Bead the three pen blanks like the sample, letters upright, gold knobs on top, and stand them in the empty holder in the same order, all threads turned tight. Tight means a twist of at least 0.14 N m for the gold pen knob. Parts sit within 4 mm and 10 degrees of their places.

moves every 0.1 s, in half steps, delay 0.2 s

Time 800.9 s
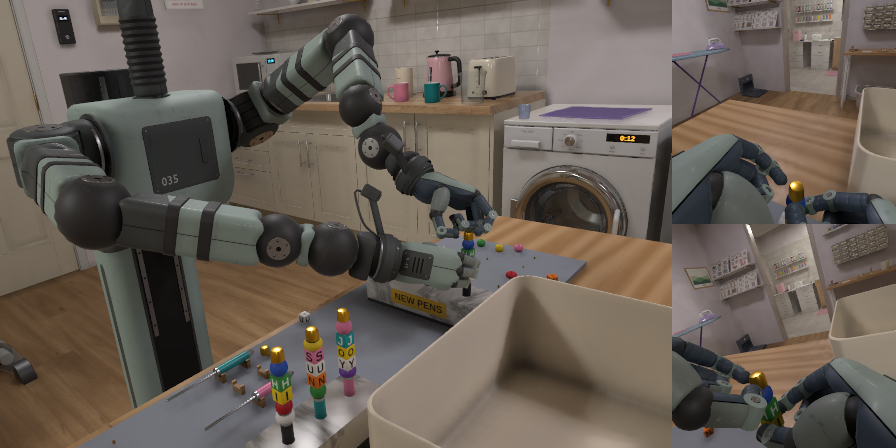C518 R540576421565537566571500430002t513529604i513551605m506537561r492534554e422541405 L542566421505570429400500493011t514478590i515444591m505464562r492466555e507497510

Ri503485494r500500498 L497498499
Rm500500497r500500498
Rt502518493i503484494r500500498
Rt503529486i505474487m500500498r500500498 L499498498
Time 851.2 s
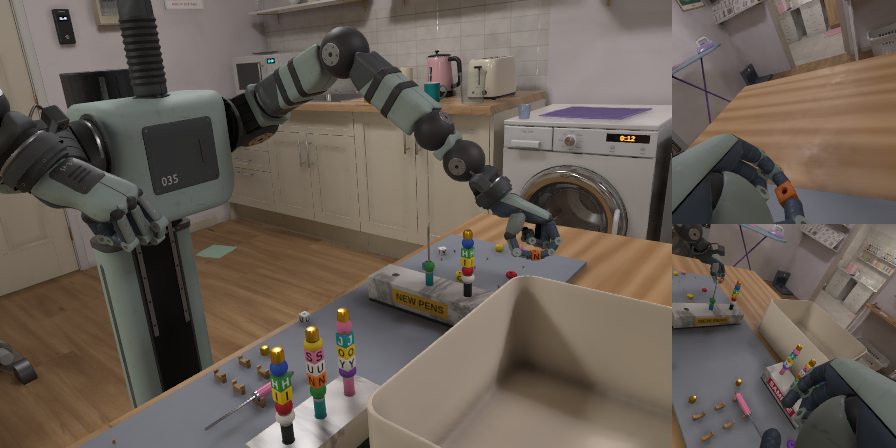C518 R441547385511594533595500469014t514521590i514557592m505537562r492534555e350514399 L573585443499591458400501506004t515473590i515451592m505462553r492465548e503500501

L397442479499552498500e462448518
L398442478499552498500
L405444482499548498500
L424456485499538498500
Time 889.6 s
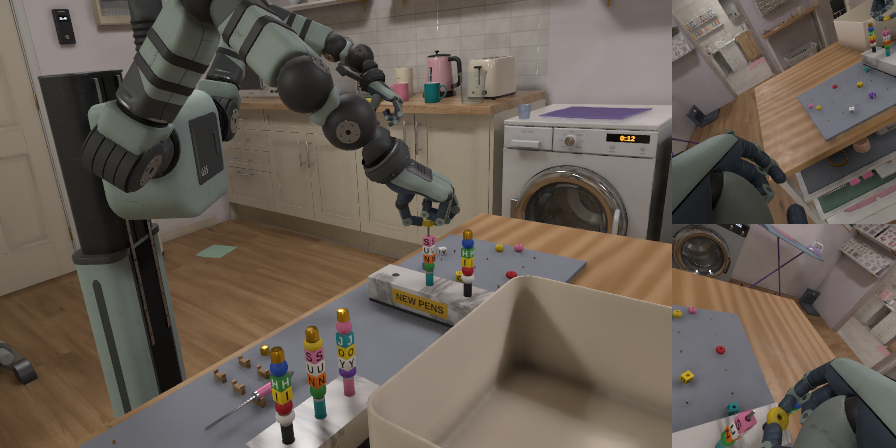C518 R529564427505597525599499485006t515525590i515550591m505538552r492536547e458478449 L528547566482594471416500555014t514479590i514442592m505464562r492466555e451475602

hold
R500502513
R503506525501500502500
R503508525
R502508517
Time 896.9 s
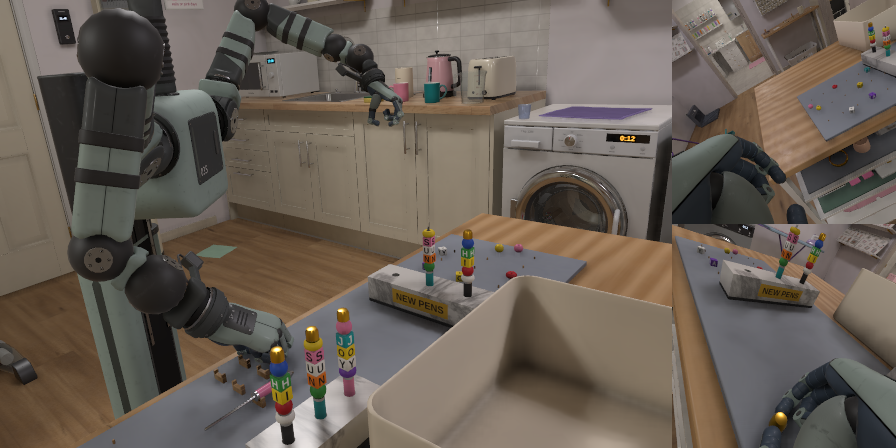C518 R468601410506591542599500486006t515522590i516546592m505536563r492534556e440496403 L528547566482594471416500555014t514479590i514442592m505464562r492466555e452475602

Rt500506499i501495497
Ri501494497m500500497
Rt499505498i501493497m500500497r500500498
Rr500500498
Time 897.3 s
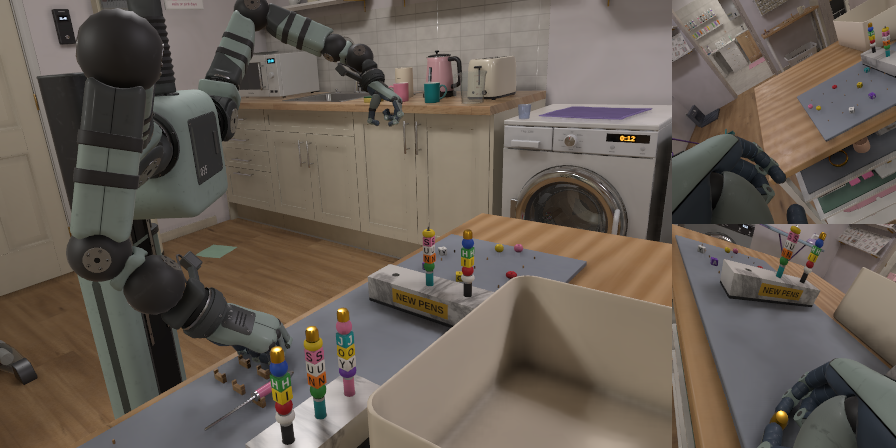C518 R467601410506591542599500486003t516525590i516546591m505537560r492534554e440496402 L528547566482594471416500555014t514479590i514442592m505464562r492466555e452475602

Rm500500497r500500498
hold
R498498501m500500497r500500498
R498488501
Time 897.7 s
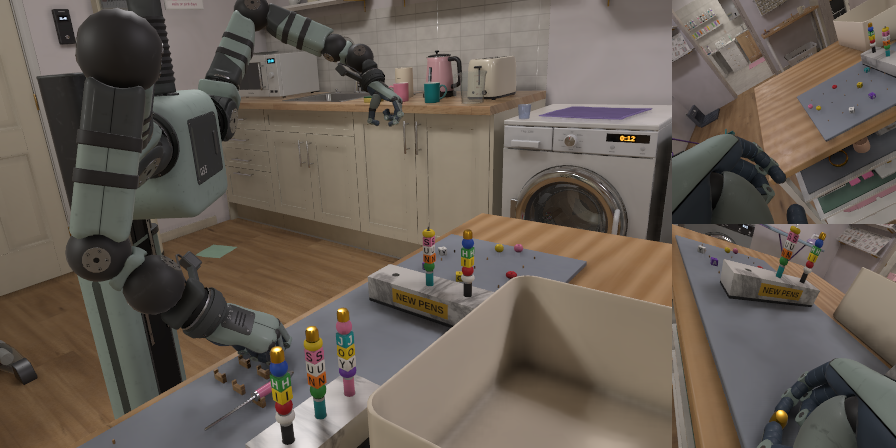C518 R467601410506591542599500486003t516525590i516546592m505537557r492534552e440496402 L528547566482594471416500555014t514479590i514442592m505464562r492466555e452475602

R504472505t499503499i500494497m500500498r500500498
R514454506t500501499i500495497m500501498r500501498
R537444513t500500499m500501500r500501499
R570444522i501496498
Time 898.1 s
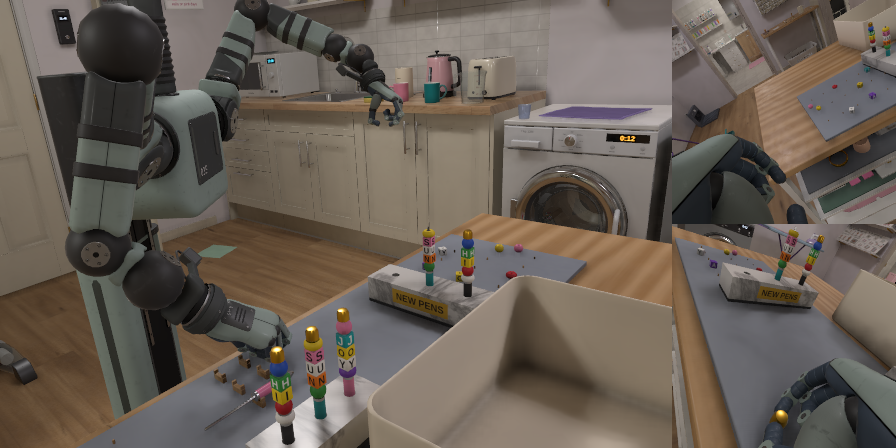C518 R468598410506591542599500485003t515526590i516546592m505537554r492534550e440494404 L528547566482594471416500555014t514479590i514442592m505464562r492466555e452475602

R595448527499500498500m500500502r500501501e541462567
R602450528
R602450528499500498500
R602446528
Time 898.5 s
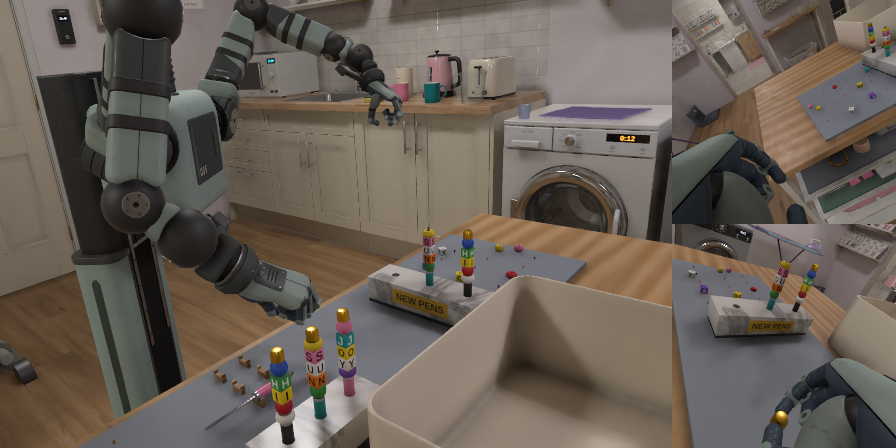C518 R481587414506591541599500486004t515525590i516546592m505537554r492535549e445485416 L528547566482594471416500555014t514479590i514442592m505464562r492466555e452475602

R601448529500500496500
R601448529
R600450527
R600450527499500498500
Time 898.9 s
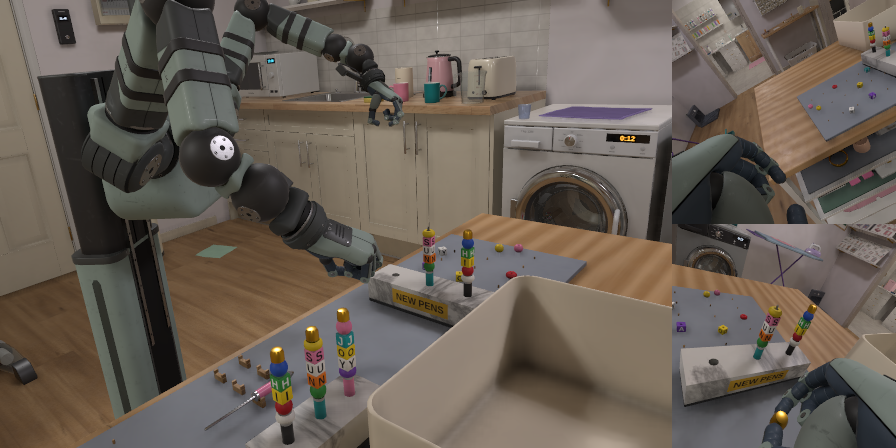C518 R504576420507591541599499486004t515525590i516546592m505537555r492535549e451480429 L528547566482594471416500555014t514479590i514442592m505464562r492466555e451475602

R585458524
R561468517
R534480510
R512490503
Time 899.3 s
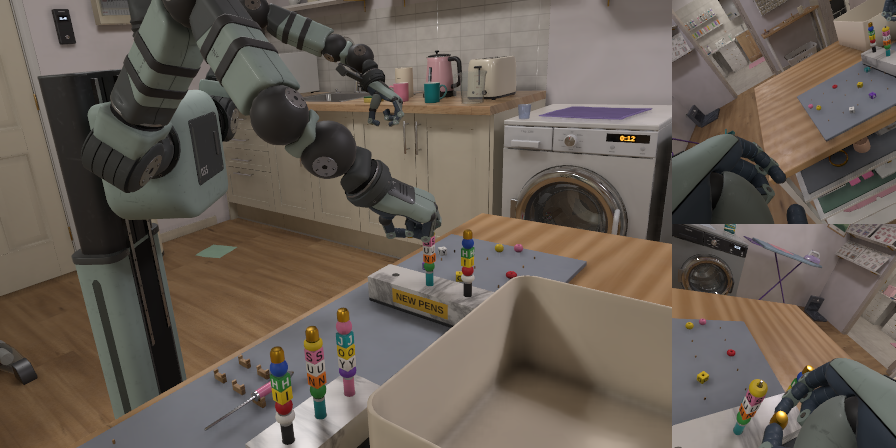C518 R525567426508591541599498486004t515525590i516546592m505537555r492535549e456479437 L528547566482594471416500555014t514479590i514442592m505464562r492466555e451475602

R500498500499500498500
hold
hold
hold
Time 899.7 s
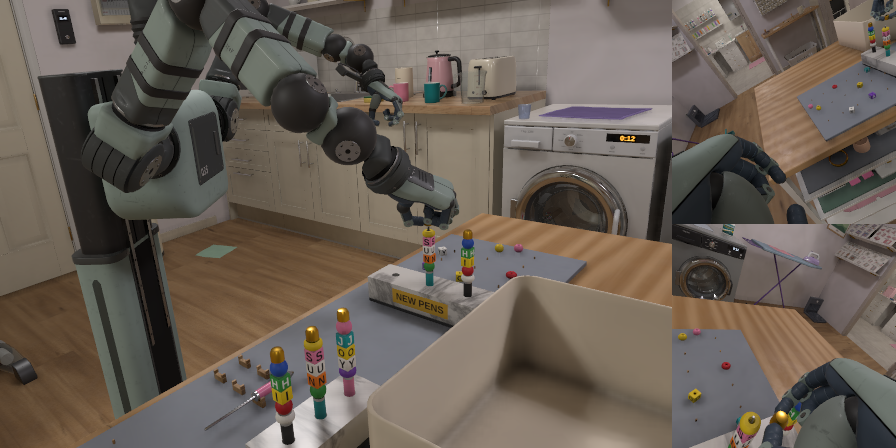C518 R529564428508591541599497486004t515525590i516546592m505537555r492535549e457480438 L528547566482594471416500555014t514479590i514442592m505464562r492466555e451475602

hold
R496500497
hold
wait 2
R500502513
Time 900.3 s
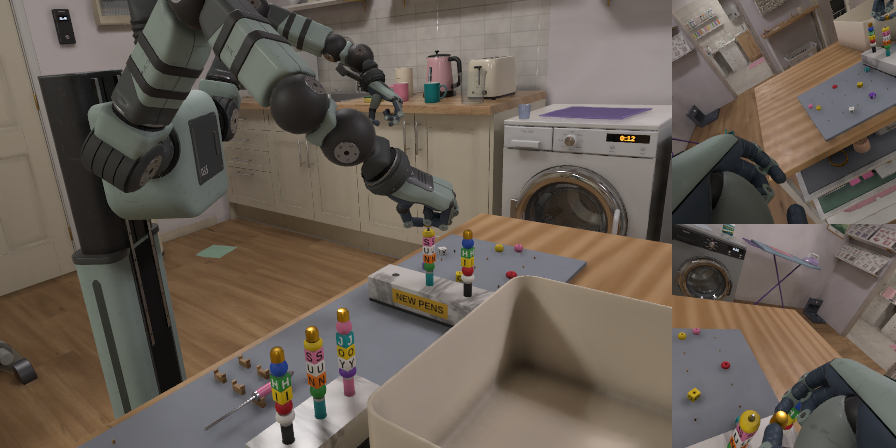C518 R529564427509591541599497486004t515525590i516546592m505537555r492535549e457480438 L528547566482594471416500555014t514479590i514442592m505464562r492466555e451475602

R501504526
R501504526501500502500
R500504518
R498508510
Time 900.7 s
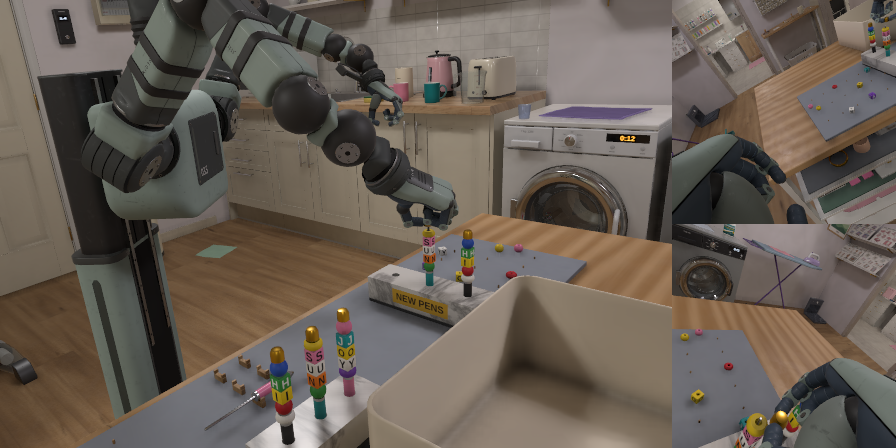C518 R530565430509591541599497486004t515525590i516546592m505537555r492535549e457479440 L528547566482594471416500555014t514479590i514442592m505464562r492466555e451475602

R499510503t500501500m500500501
Ri500499500m500500501
Rt500499500i500501500m500500499
Rm500500499
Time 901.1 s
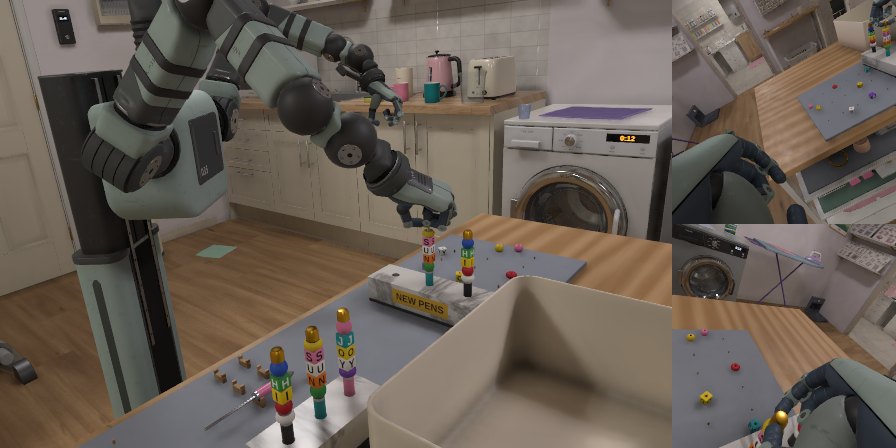C518 R530567433508591541599498486004t515525590i516546592m505537555r492535549e458480441 L528547566482594471416500555014t514479590i514442592m505464562r492466555e451475602

Rt500498500i500501500
Rt500498500i500501500
Rt500496500i500503500
Rt499494500i499508499m500500502r500499502
Rt499496500i499509499m500500505r500499504
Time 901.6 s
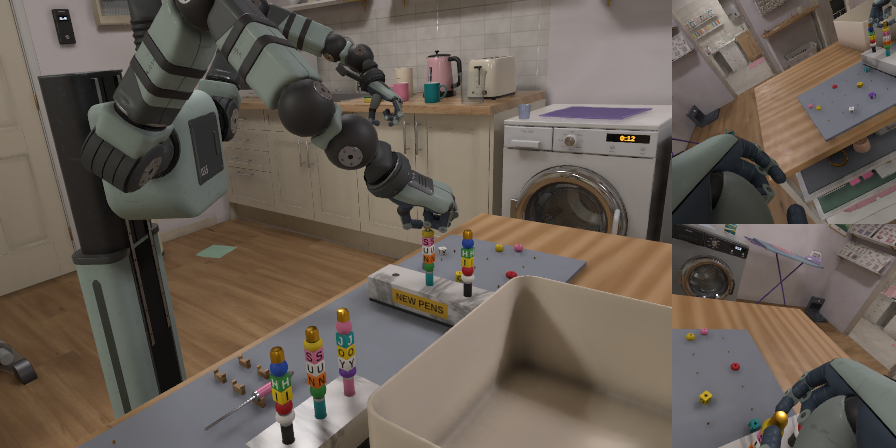C518 R530567433508591541599498486007t515523590i516548592m505537555r492535549e458480441 L528547566482594471416500555014t514479590i514442592m505464562r492466555e451475602

Rt499499500r500499504
Rm500500505r500499504
Rt500502500i499501500
Rt500503500
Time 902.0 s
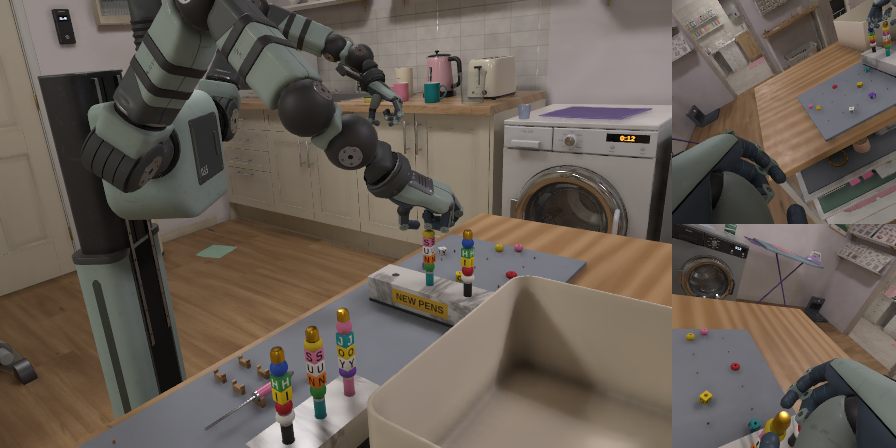C518 R530567433508591541599498486016t514518590i515557591m505537559r492534553e458480441 L528547566482594471416500555014t514479590i514442592m505464562r492466555e451475602

hold
hold
R495480480
R492462464
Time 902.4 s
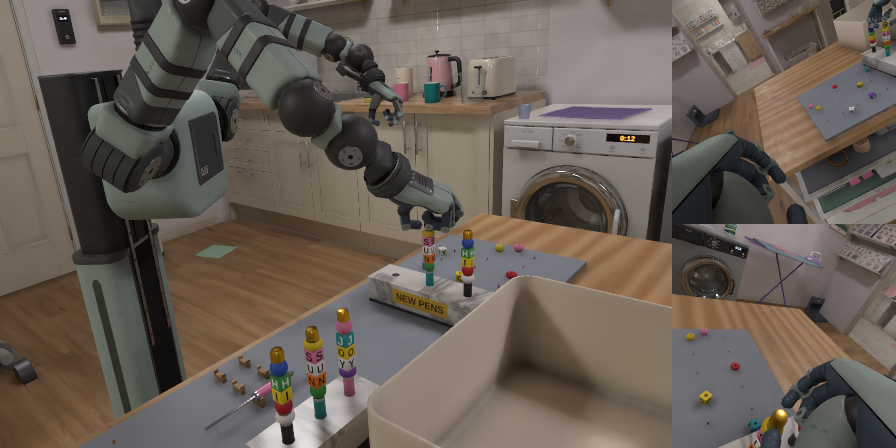C518 R530567433508591541599498486013t514521590i514557591m505537562r492534555e458480441 L528547566482594471416500555014t514479590i514442592m505464562r492466555e451475602

R491452471
R493454486e486488502
R498470496
hold
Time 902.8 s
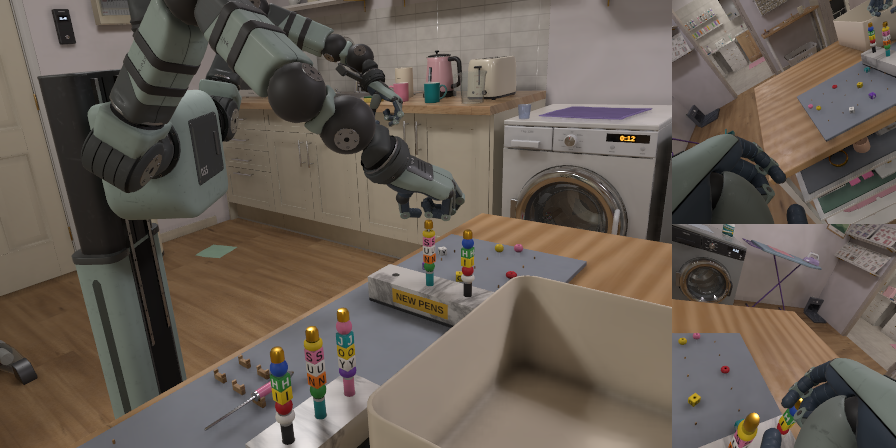C518 R529559427508591541599498486013t514521590i514557591m505537562r492534555e455478439 L528547566482594471416500555014t514479590i514442592m505464562r492466555e451475602

R498498501
hold
hold
B500500493
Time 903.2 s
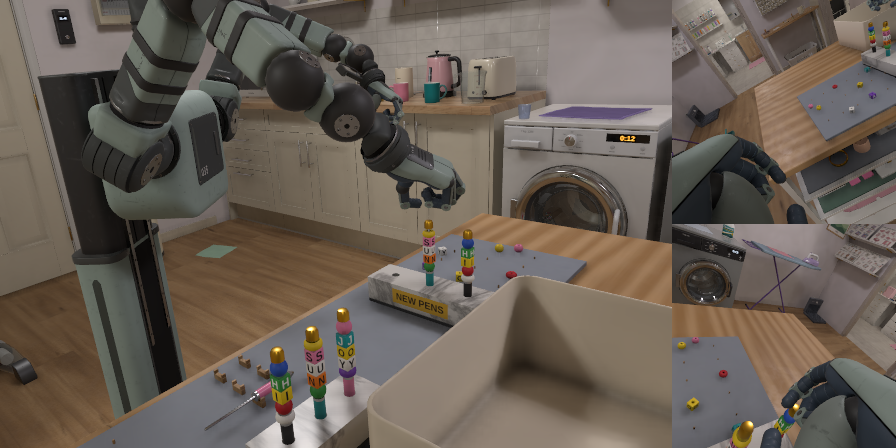C518 R529557427508591541599498486013t514521590i514557591m505537562r492534555e454477440 L528547566482594471416500555014t514479590i514442592m505464562r492466555e451475602

B500500481
B500500467
B500499455
B499499444
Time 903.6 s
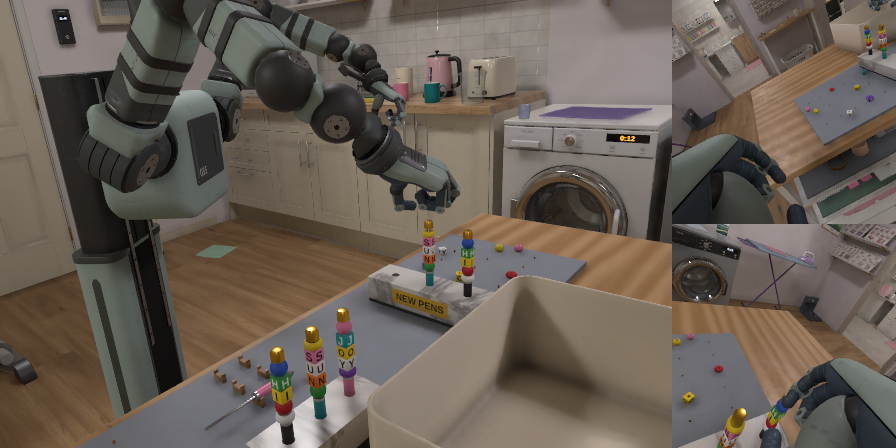C518 R526557423509591540598498482013t514521590i514557591m505537562r492534555e452477438 L530547562481594472418500558014t514479590i514442592m505464562r492466555e453475601

B499499435
B499500428
B500500425
B500500423
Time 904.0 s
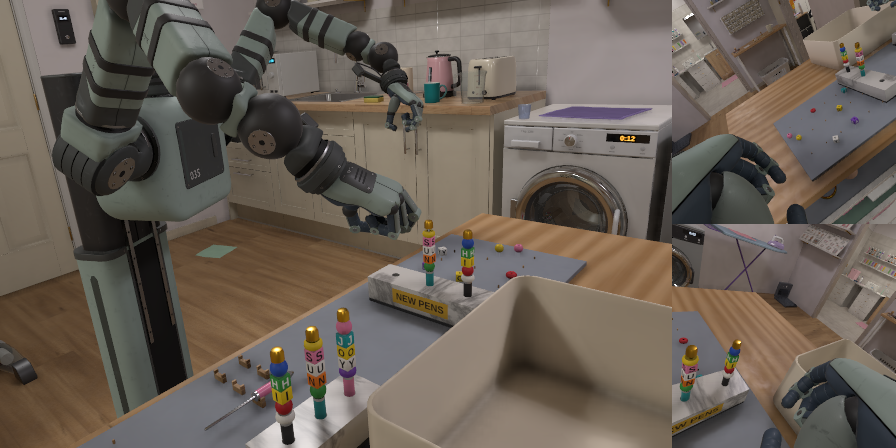C518 R508557402516591538594498466013t514521590i514557591m505537562r492534555e439477431 L536547538476594476430500571014t514479590i514442592m505464562r492466555e466475592

B500499425
B499499430
B499499436
B500500445
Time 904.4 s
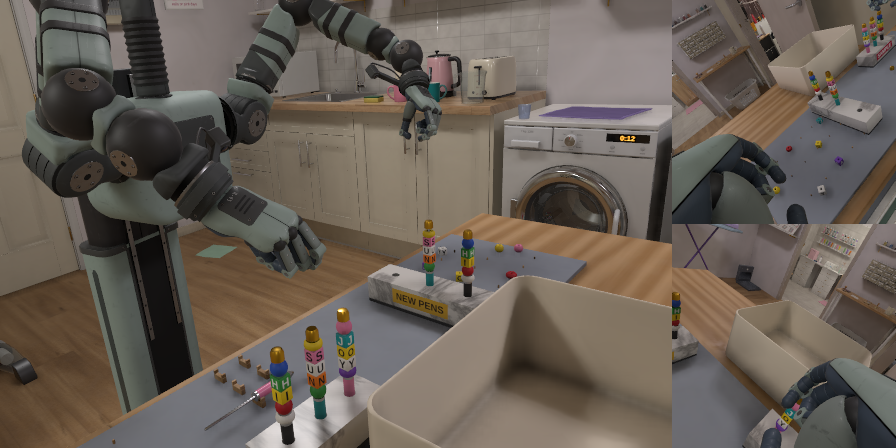C518 R480557381524591534584498445013t514521590i514557591m505537562r492534555e419477424 L537547507471594482447500585014t514479590i514442592m505464562r492466555e482475575

B500500456
B500500469
B500500482
hold
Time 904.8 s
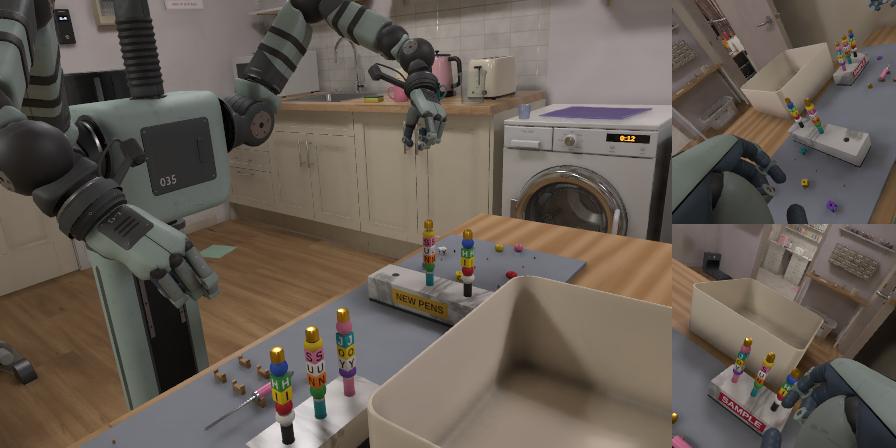C518 R458557370529591530575498433013t514521590i514557591m505537562r492534555e404477423 L534547486469594486461500592014t514479590i514442592m505464562r492466555e490475561

hold
hold
hold
hold
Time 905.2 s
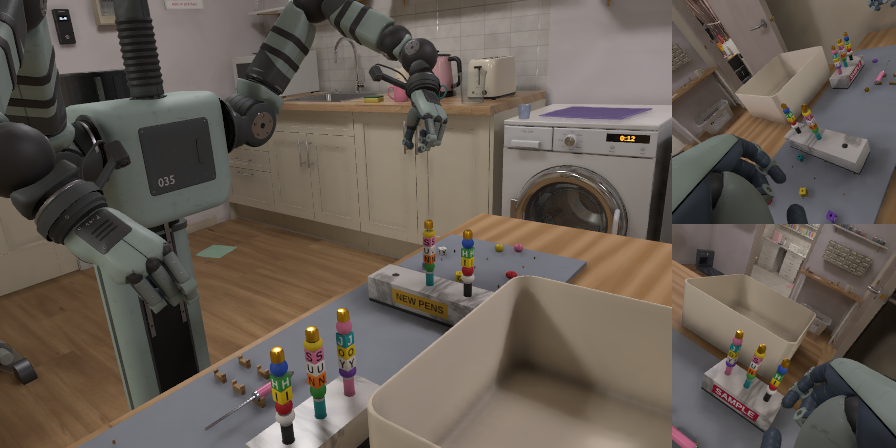C518 R455557369530591529573498432013t514521590i514557591m505537562r492534555e401477423 L534547484468594487463500593014t514479590i514442592m505464562r492466555e492475558

hold
Rt500498503i499503504
Rt500491510i498512511
Rt500479514i498524513
Rt500473510i500527508
Rt500476504i501517502
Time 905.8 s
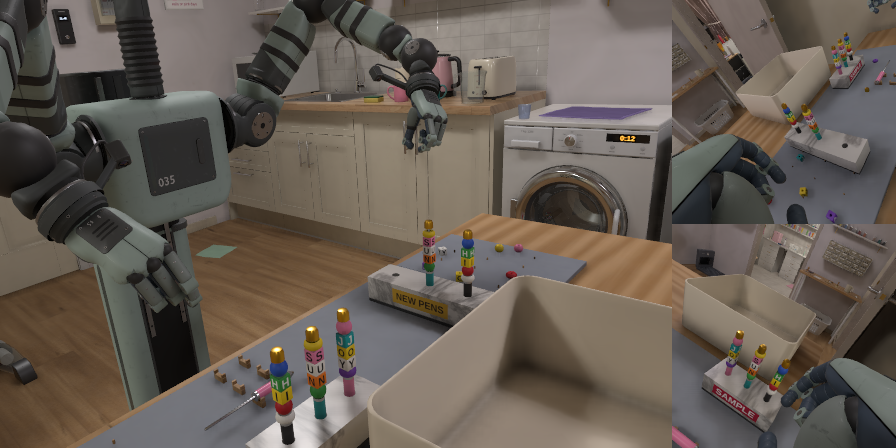C518 R455557369530591529573498432021t514517597i513565599m505537562r492534555e401477423 L534547484468594487463500593014t514479590i514442592m505464562r492466555e492475558

Rt499486499i501509498
Ri500503499
hold
hold
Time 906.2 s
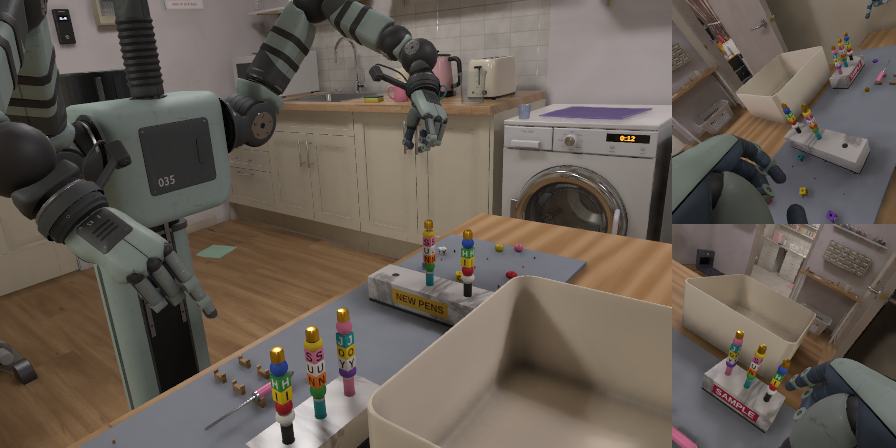C518 R455557369530591529573498432059t514490604i513587604m505537562r492534555e401477423 L534547484468594487463500593014t514479590i514442592m505464562r492466555e492475558

hold
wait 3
R519506517503500496500t500508502i500493502 L495504480502482499500
R542516537506498495500t500511502i500489502 L494510456502464499500t500497500i500503499
R566528555510498493500t500514501i500487501 L492516437504450498500t500499500i500501500
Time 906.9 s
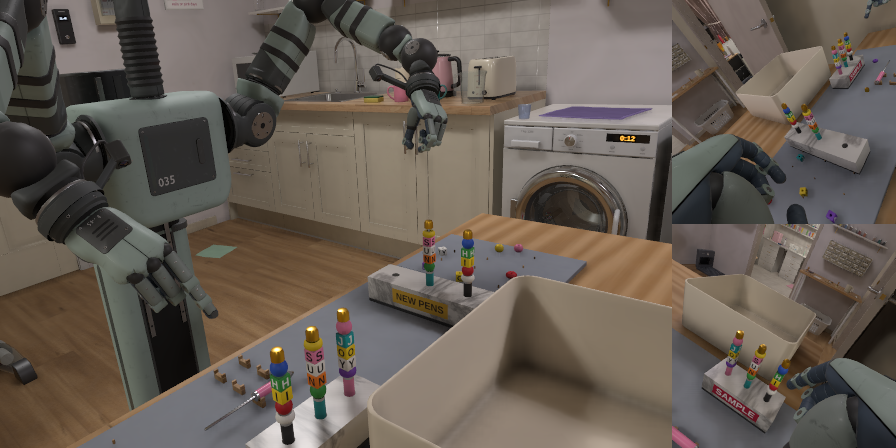C518 R456557370530591529573498432061t513489603i513589604m505537562r492534555e401477423 L534547484469594486461500592014t514479590i514442592m505464562r492466555e492475558

R583534567512496492500t500512500i500488500 L492520428504440498500t500498500i500502500
R591536574511496490500t500510500i500490500 L490520423505436496500t500501500i500500501
R593536577513496489500t500509500i500490500 L490520423505436496500
R593536577513498489500t500510500i500489500 L490520423503438496500t500501500
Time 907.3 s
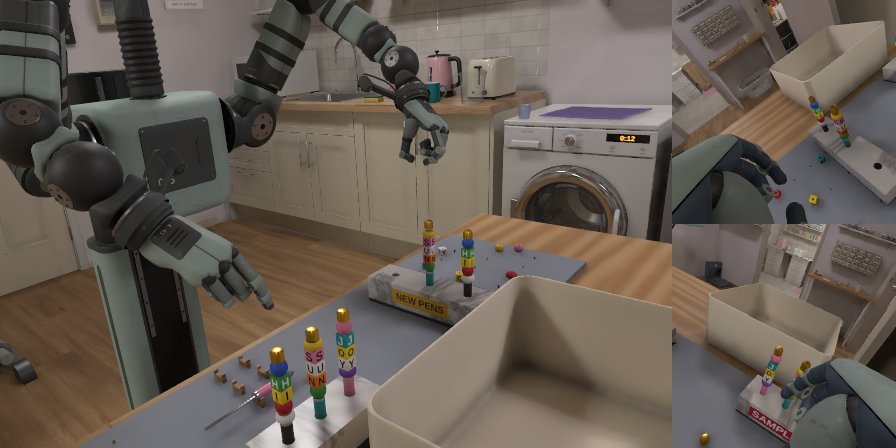C518 R471563382534587537575499434038t513505605i513574605m505537562r492534555e407479424 L533551469476595478429498570011t514477590i514444591m505464562r492466555e488470548

R593536577513498489500t499500500i500499500 L490520423503436496500
R593536577513496489500t500505499i501496499e557540512 L490520423504436498500
R592536576513496489500t500498500i500498500 L489520421504436498500
R593536577513498489500t500503500i500495500 L490518420503436496500
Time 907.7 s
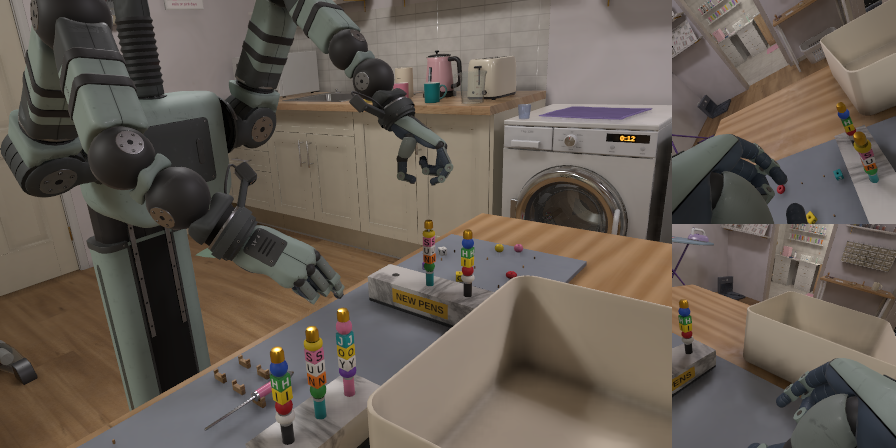C518 R492571399539580546576500435026t513512605i513565605m505537562r492534555e418484426 L532556452490596473405498531012t514478590i514443592m505464562r492466555e480468524

R593534577511498490500t500504500 L490518425503438496500e470560388
R592534576511496490500 L490514438503450496500e490560414
R586534572511496490500t500502500i500498500 L493510457501464497500e501554437
R564526556509498491500t500506499i500493499m500499499r500500499e525550492 L497506479500480500500e503534465
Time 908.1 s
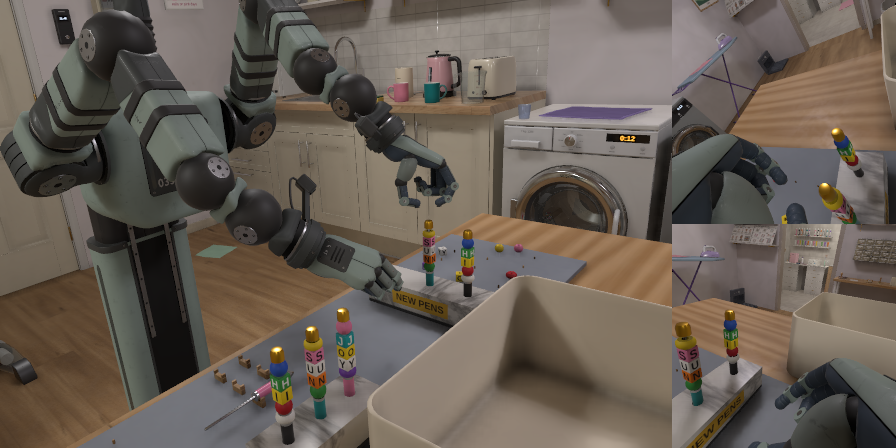C518 R512579416543573554578500437021t513515605i513561605m505537562r492534555e429494429 L530560436503597474401499487012t514478590i514443592m505464562r492466555e471477499

R542514537505500493500t499500500i500499500m500500501r500500501e513536489
R519504517t500501500i500501500m500500501e507522492
Rm500500501r500500501
R499498503
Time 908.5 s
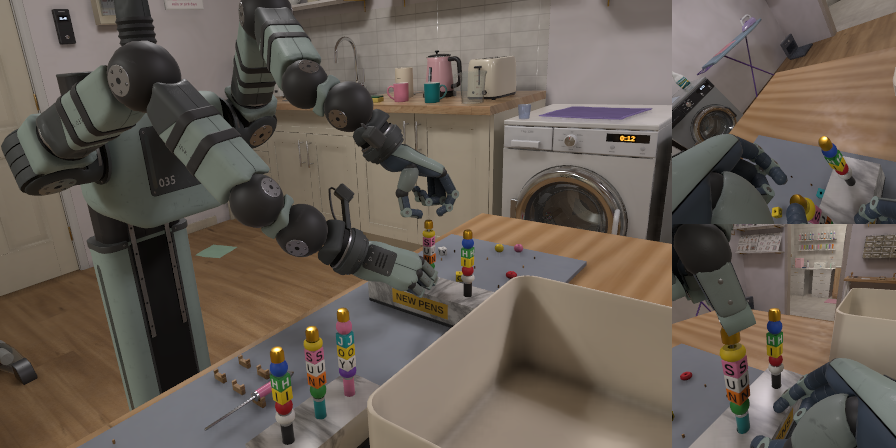C518 R525584426546567559579500438016t513518604i513558605m505537562r492533555e436504430 L530561431506597475403500474012t514478590i514443592m505464562r492466555e471484491

hold
R500500504
R506506513 L499508503
R516512523e509520500 L499518503e516514492
R517512525e507520497 L501522502e521518492
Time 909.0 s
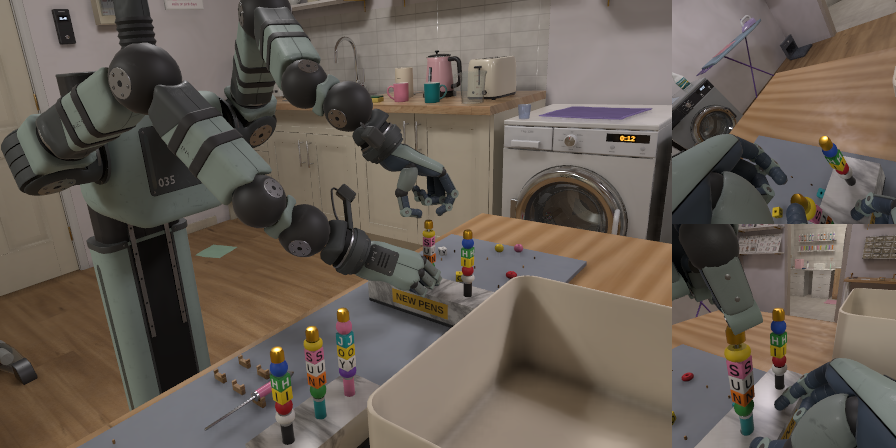C518 R525584427546567558579500438018t513518604i513560605m505537562r492534556e436504430 L530561431506597475403500474012t514478590i514443592m505464562r492466555e471483491

R513506518e505514496 L503520501e519516493
R505500511 Le513512494
R500498504 L498502501
hold
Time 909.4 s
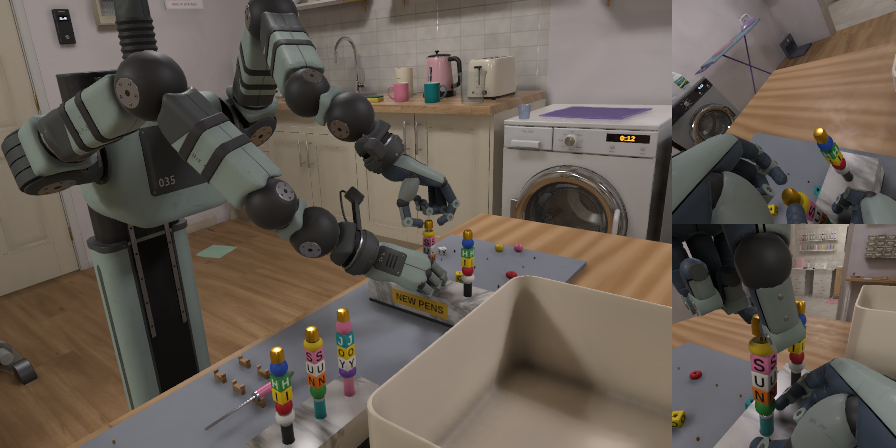C518 R529586431546567558579500438018t513518604i513560605m505537562r492534556e437507430 L531566431506597475403499474012t514478590i514443592m505464562r492466555e474486491

Rt500502500i500499500
Rt500505500i500495500
Rt500505500
Rt500505500i500495500
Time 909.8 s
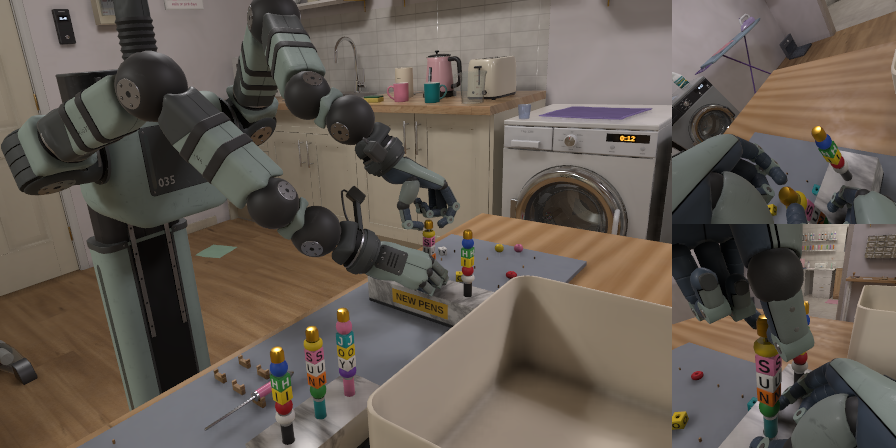C518 R529586432546567558579500438017t513519604i513560605m505537562r492534556e437507430 L530566431506597475403500474012t514478590i514443592m505464562r492466555e475486491

Rt500504500i500495500
Rt500504500i500495500
Rt500504500i500495500
Rt499504500i500495500
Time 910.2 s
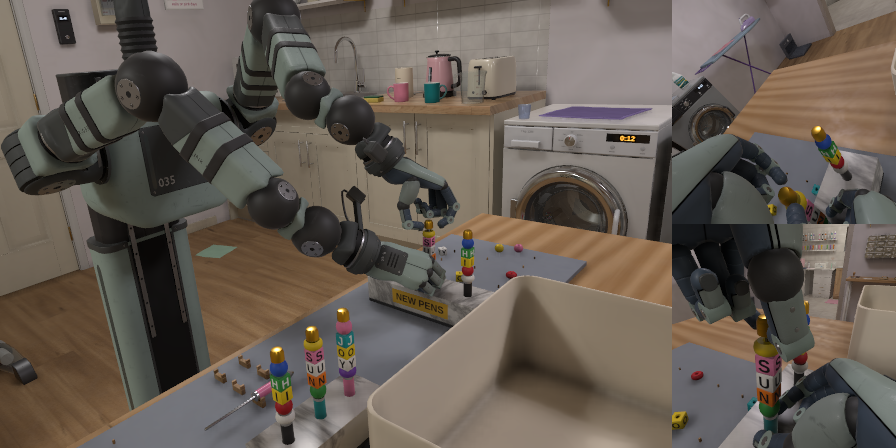C518 R529586432546567558579500438008t513524604i513554605m505537562r492534556e437507430 L531566431506597475403500474012t514478590i514443592m505464562r492466555e475486491

Rt500504500i501495500
Rt500501500i501494500
Rt501504499i501496499
Rt501508497i501492496m500500498r500500498
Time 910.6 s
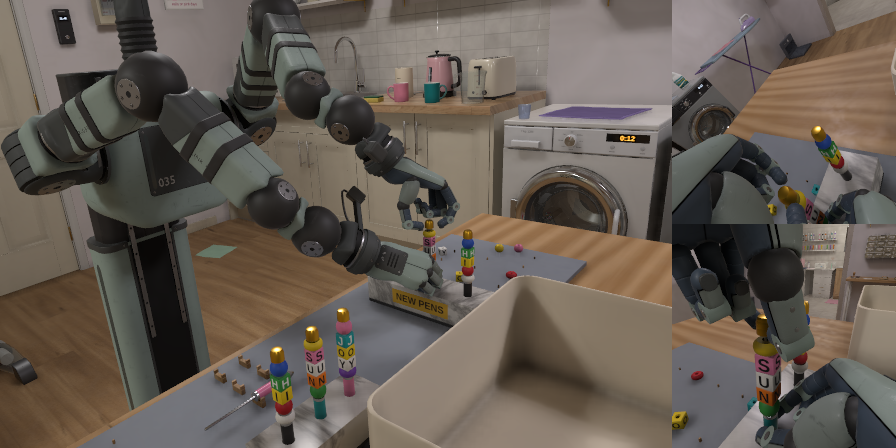C518 R529586432546567558579500438003t513527605i513549606m505537562r492534556e437507430 L531566431506597475403500474012t514478590i514443592m505464562r492466555e475486491

Rt501511496i501491496m500500497
Rr500500497
Rt501511497i502490497m500500497
Rm500500497r500500498
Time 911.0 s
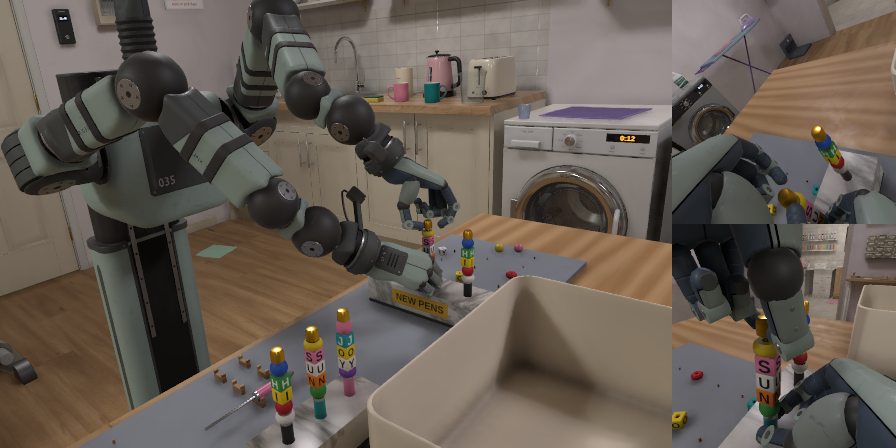C518 R529586431546567558579500438001t513528604i513548605m505537560r492534554e437507430 L531566431506597475403500474012t514478590i514443592m505464562r492466555e475486491

Rr500500498
hold
Ri501489496m500500497r500500498
hold
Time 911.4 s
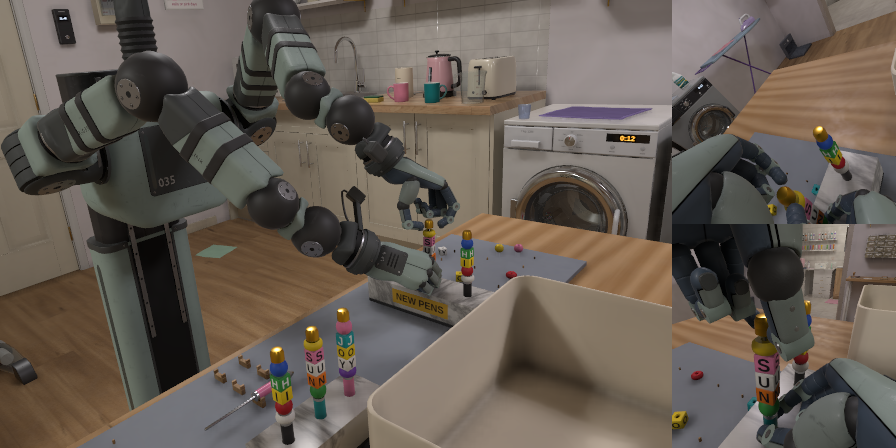C518 R529586432546567558579500438001t513529604i514548606m505537557r492534552e437507430 L530566431506597475403500474012t514478590i514443592m505464562r492466555e475486491

Rr500500498 L496498502
Rm500500498r500501498
hold
hold
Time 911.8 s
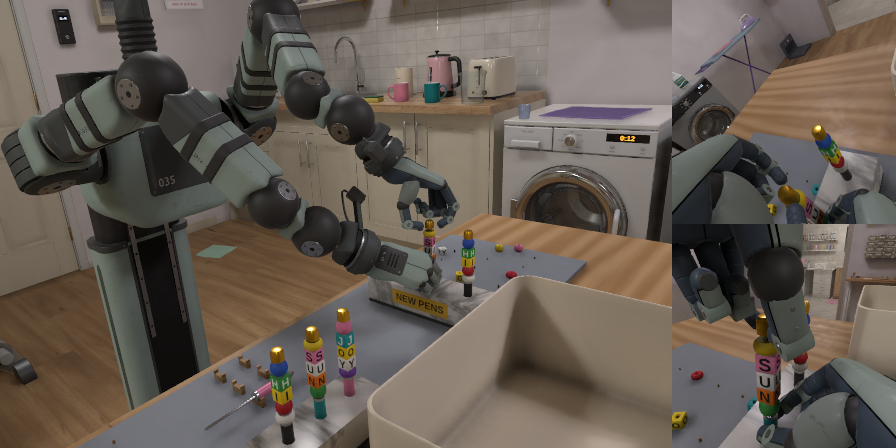C518 R529586431546567558579500438001t513529604i513548606m505537555r492534550e437507430 L530566431506597475403500474012t514478590i514443592m505464562r492466555e475486491

Rm500501499r500501499 Lt500497500i500504499
L501498502t500495500i500506499
hold
L499498503499504498500i500505500
Rr500501499 L498498501499522498500t500498500i500505500
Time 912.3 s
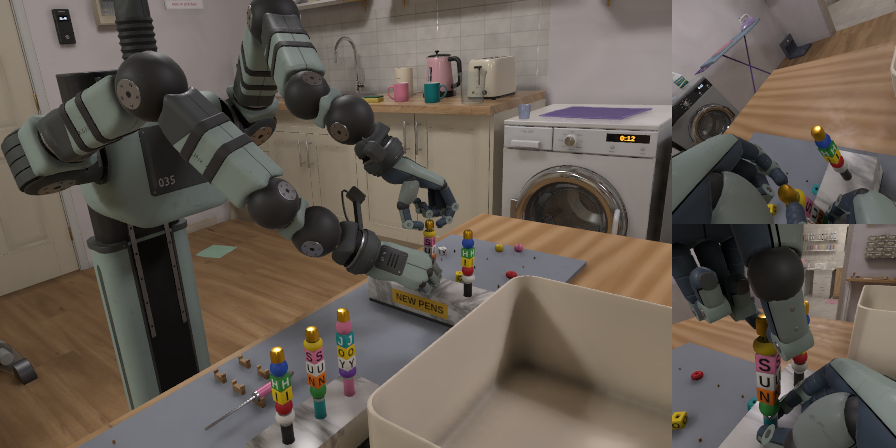C518 R529586431546567558579500438002t513529604i513548606m505538553r492535548e437507430 L530566431506597475403500474009t514476590i515446592m505464562r492466555e475486491

L498498501500542500500
L501496502501564502500t500502500i500501500
L503498501500582500500t501498498i501503498m500500499r500500499
L503498501498588501500t501494496i502506496m500500497r500500497
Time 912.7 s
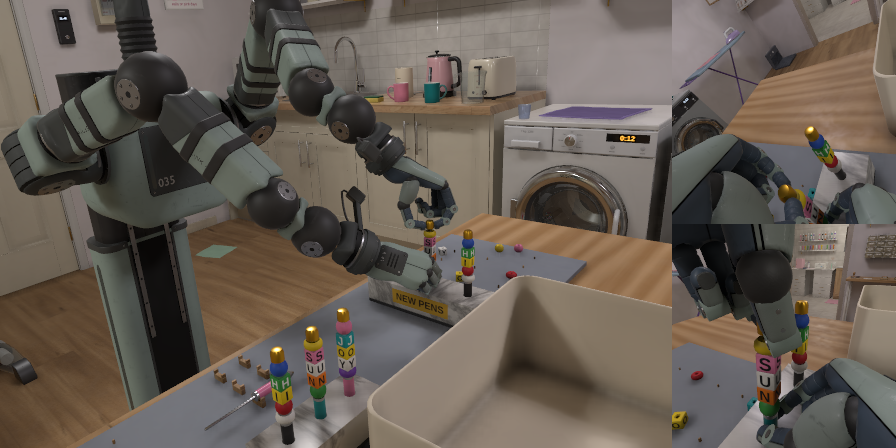C518 R529586431546567558579500438002t513529604i513548606m505538553r492536547e437507430 L530566431503597474401500490004t514474591i515451592m505464562r492466555e476483494

L500498500498588501500t501491496i502508495
L499496498498590501500i501507496m500500497
L498496496500590500500t501491497i501509496m500500497r500500498
L496496497500590500500r500500498
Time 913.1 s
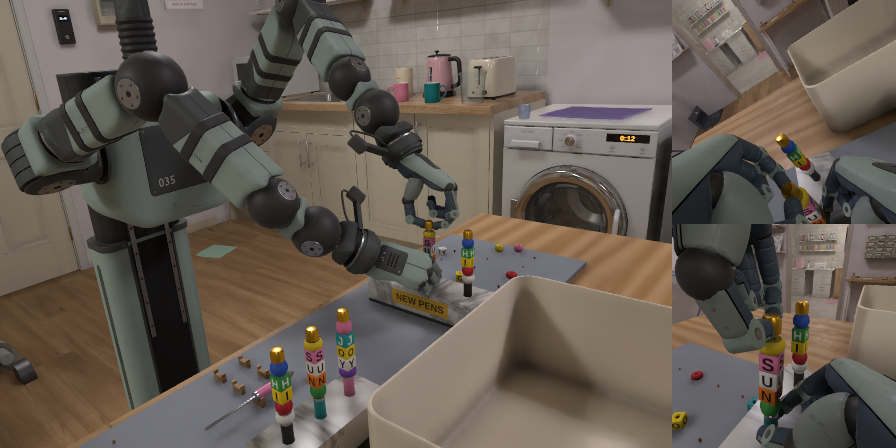C518 R529586431546567558579500438002t513528604i513548606m505538553r492536547e437507430 L530566431487597478413500549003t515473589i516452591m506464560r492466553e488480507

L496498497498590501500t500491496m500500497r500500498
L496498497499590503500t500492496r500500498
L495498498501588502500i500508495m500500497r500500498
L495500498500574500500r500499498
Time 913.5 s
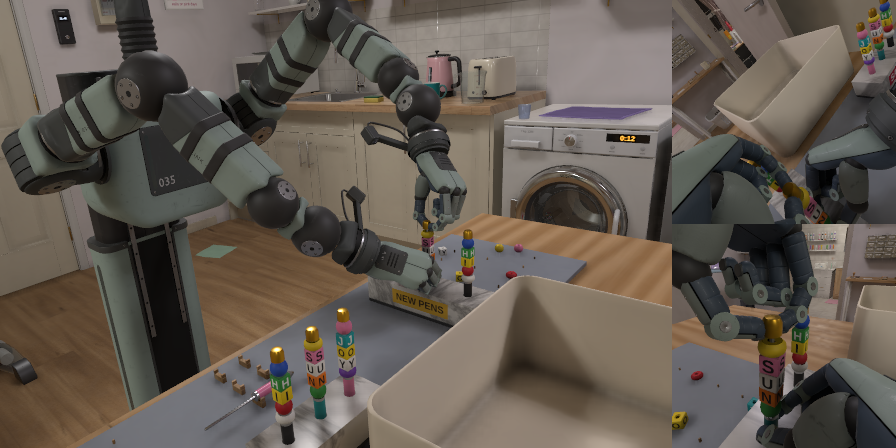C518 R529586431546567558579500438002t513528604i513548605m505538553r492536547e437507430 L530566430477597490461500592002t515473590i517452592m506464557r492466551e500487513

L496500500498556501500t501494497i500507496
Rt501509497i501492497 L495500503498532501500t501498499i501502499m500500501r500500501
Lt500501500i501500500
L494498501i501499500
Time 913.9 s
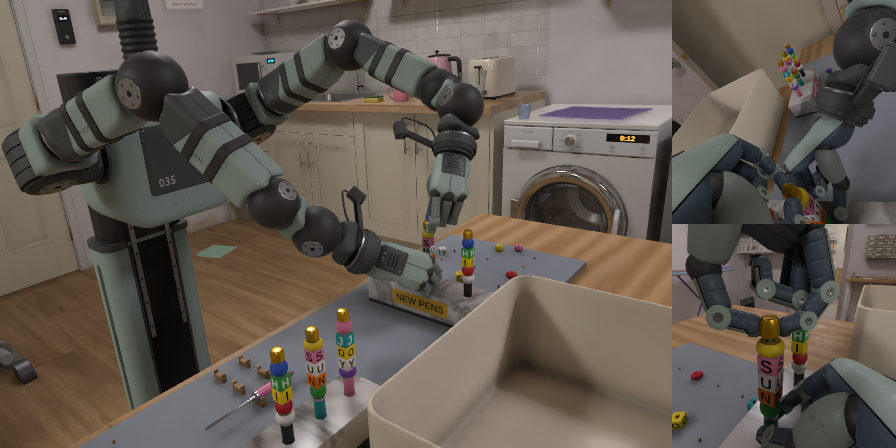C518 R529586431546567558579500438002t513528604i513548605m505538553r492536547e437507430 L530566430475597504515500599002t514473590i516452592m506464554r492465548e508501509

Li500499500
Lt500501500i501498500
Lt500503500i501497500
Lt499508501i500490500m500500502r500500502
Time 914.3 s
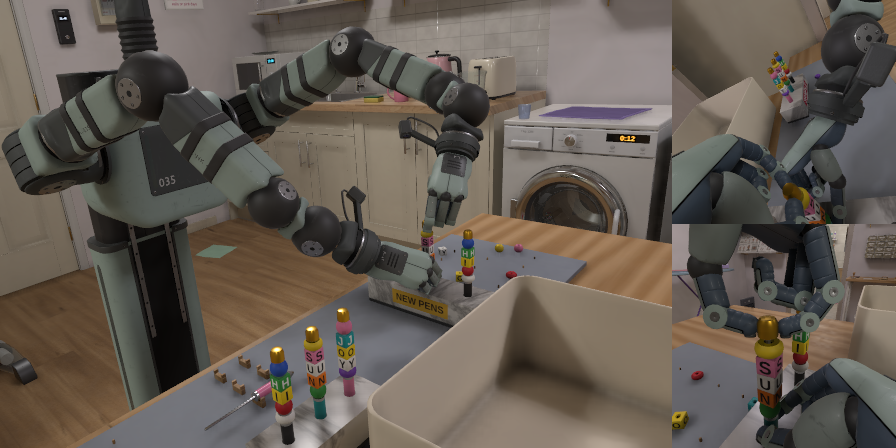C518 R529586432546567558579500438002t513528604i513548605m505538553r492536547e437507430 L530566431475597505519500598004t515474590i517451592m506464555r492466550e508502509

Lt499509500i498490500m500500505r500500504
Lt499506500m500500505r500500504
Lt500501499i498497499m500500505r500500503
Lt500498500i498499500r500500502
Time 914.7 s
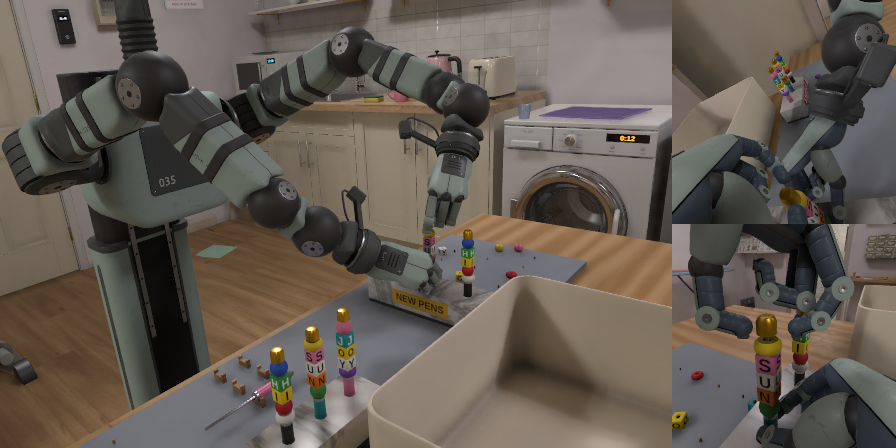C518 R529586432546567558579500438002t513528604i513548605m506538553r492536547e437507430 L530566431475597505519500598015t514481591i517443592m506464557r492466552e508502509

Rt502510497i502491497
Ri502490497 Li499500500r500500501
L498496501500496500500
L498494501500478500500
